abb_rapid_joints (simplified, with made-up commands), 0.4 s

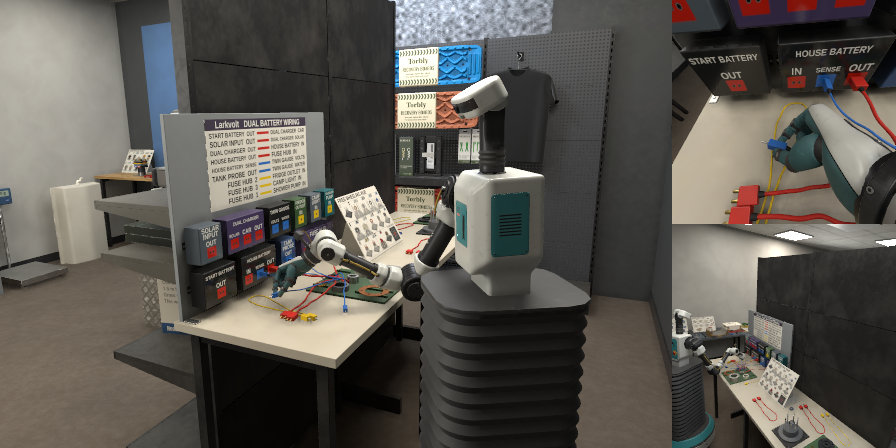R joints 18 17 104 11 -73 67, 575 -309 901, 41 47 -78, 66 -75 -10, 2, tips 17 35 124, 17 58 125, 7 45 62, -10 43 56, -22 42 51. Torso joints 335. Base. Camera 481 1209 1453, -6 -98 -21, -100 7 -2
MoveAbsJ [18.3,16.9,103.9,10.5,-72.9,67.0], v10, fine, tool0;
g_MoveTo 1.5;
Set_thumb [16.9,35.2,124.4];
Set_index [16.6,58.3,125.0];
Set_middle [6.5,45.3,62.5];
Set_ring [-10.4,42.9,55.6];
Set_little [-22.0,42.0,51.0];
Set_torso [334.7];
Set_base [0.0,0.0,0.0];

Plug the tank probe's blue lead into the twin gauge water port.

MoveAbsJ [18.7,17.1,104.7,10.7,-74.0,67.1], v10, fine, tool0;
g_MoveTo 0.2;
Set_thumb [20.3,59.6,114.1];
Set_index [19.7,37.0,116.0];
Set_middle [6.5,44.8,62.7];
Set_ring [-10.2,42.5,55.7];
Set_little [-21.4,41.1,51.7];
Set_base [0.1,0.0,0.0];
